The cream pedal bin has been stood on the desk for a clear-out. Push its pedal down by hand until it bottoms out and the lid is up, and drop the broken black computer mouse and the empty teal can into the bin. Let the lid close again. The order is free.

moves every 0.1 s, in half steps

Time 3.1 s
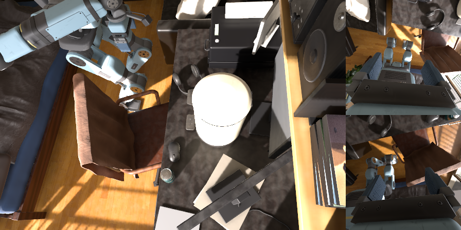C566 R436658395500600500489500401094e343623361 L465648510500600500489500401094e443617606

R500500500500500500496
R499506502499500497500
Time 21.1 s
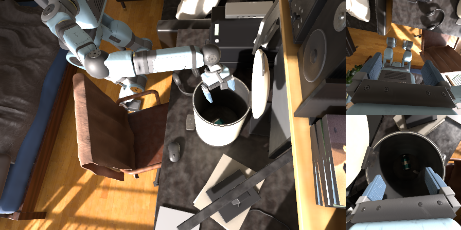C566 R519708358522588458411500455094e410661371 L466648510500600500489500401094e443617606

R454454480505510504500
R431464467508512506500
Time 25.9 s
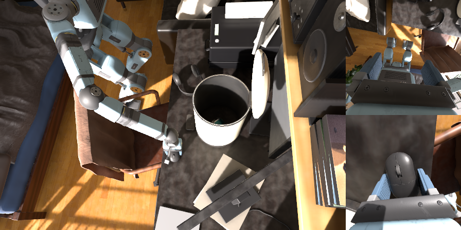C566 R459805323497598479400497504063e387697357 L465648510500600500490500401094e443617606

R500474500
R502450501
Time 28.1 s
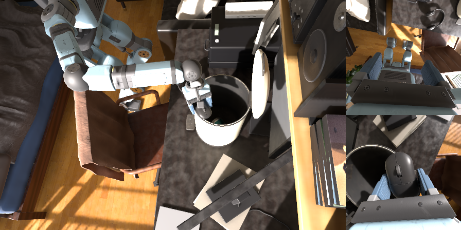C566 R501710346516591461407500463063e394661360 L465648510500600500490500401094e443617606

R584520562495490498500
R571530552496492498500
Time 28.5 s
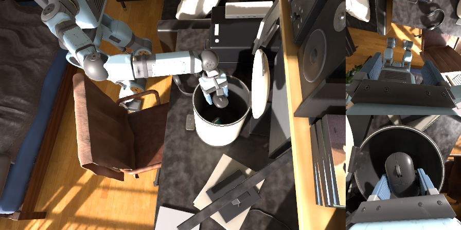C566 R516715356518589459409500458063e410663371 L466648510500600500490500401094e443617606

R518522513501498498531
R507510503
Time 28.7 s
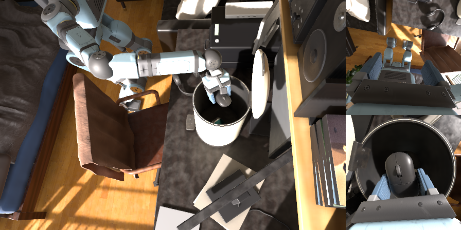C566 R520719359519589459409500458063e412664372 L466648510500600500490500401094e443617606

hold
R499500502
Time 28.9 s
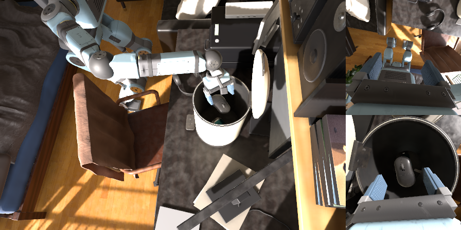C566 R520719359520589459409500457094e412664373 L465648510500600500490500401094e443617606

hold
hold
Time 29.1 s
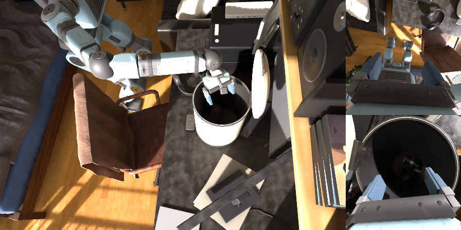C566 R520719359520589459409500457094e412664372 L465648510500600500490500401094e443617606

hold
hold
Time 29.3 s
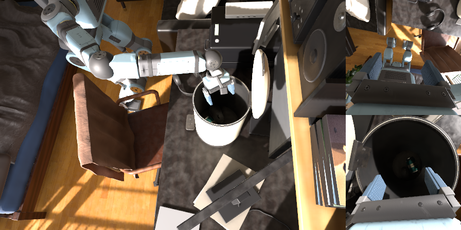C566 R520719359520589459409500458094e412664372 L465648510500600500490500401094e443617606

hold
hold
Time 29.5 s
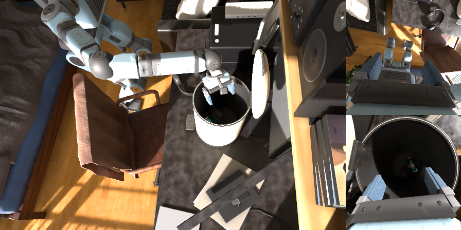C566 R520719359520589459409500458094e412664372 L465648510500600500490500401094e443617606

R506496505496498498500
R512490512493498497500
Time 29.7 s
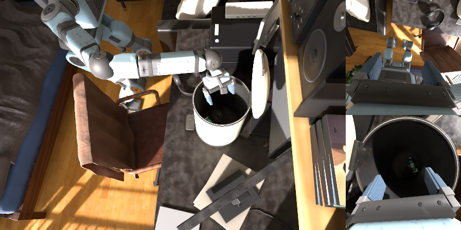C566 R521719360520589458410500457094e412664373 L465648510500600500490500401094e443617606

R524480524488496492500
R535470533482492487500
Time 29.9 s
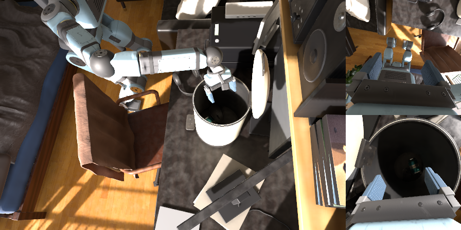C566 R522718361522587456410500456094e414663374 L465648509500600500490500401094e443617606

R546460545476488485500
R551456551473488481500
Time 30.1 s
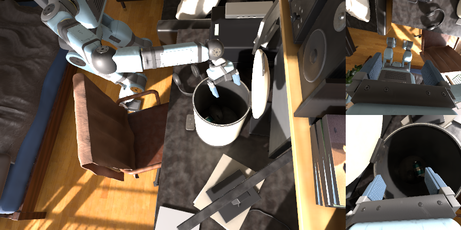C566 R528713367530580449412502452094e416661377 L465648510500600500490500401094e443617606

R552454554471488481500
R552452554471488481500
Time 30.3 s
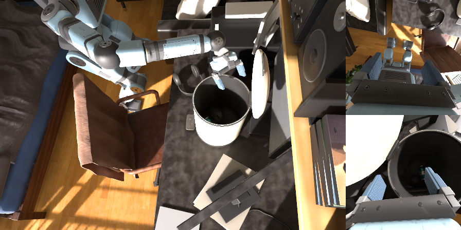C566 R534708373538572442415503448094e419659380 L465648510500600500490500401094e443617606

R554452555471488481500
R554452555471486481500
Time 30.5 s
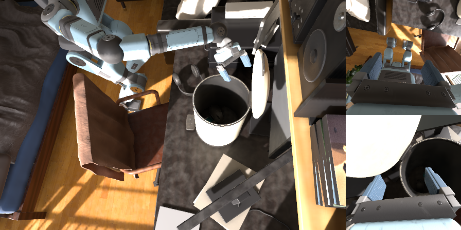C566 R538704377544565438417503445094e423657385 L465648510500600500490500401094e443617606

R554452555471486481500
R554452555471488481500
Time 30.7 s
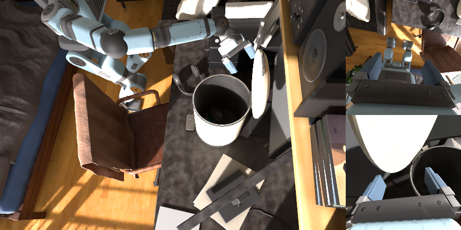C566 R544698383552554434420502440094e426656390 L465648510500600500490500401094e443617606

R553452557471488481500e533486554
R554452555471488481500e531486558
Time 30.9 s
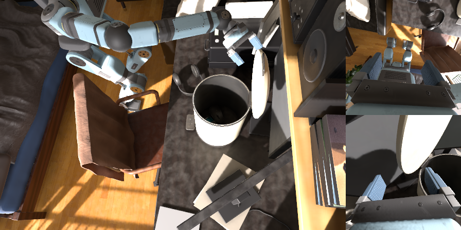C566 R552692391560540430424501435094e430654396 L465648510500600500490500401094e443617606

R559452550471488481500
R563456541473488481500
